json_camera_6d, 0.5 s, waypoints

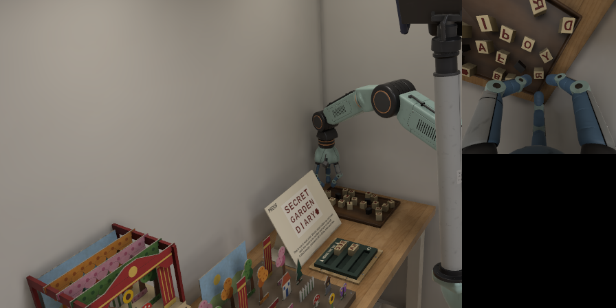R 366 106 1914, 10 92 39, -73 -20 66, 28, tips 0 -22 147, 19 11 147, -19 11 147. Base. Camera 943, -10 -92 -39
{"arm": {"position": [0.366, 0.106, 1.914], "rotation": [-0.679, 0.348, -0.646, -0.727, -0.197, 0.658], "gripper": 0.028, "thumb": [0.000, -0.022, 0.147], "index": [0.019, 0.011, 0.147], "middle": [-0.019, 0.011, 0.147]}, "base": [0.000, 0.000, 0.000]}

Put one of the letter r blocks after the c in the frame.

{"arm": {"position": [0.370, 0.139, 1.928], "rotation": [-0.673, 0.350, -0.652, -0.733, -0.194, 0.652], "gripper": 0.028, "thumb": [0.000, -0.021, 0.147], "index": [0.018, 0.011, 0.147], "middle": [-0.020, 0.012, 0.147]}, "base": [0.000, 0.000, 0.000]}
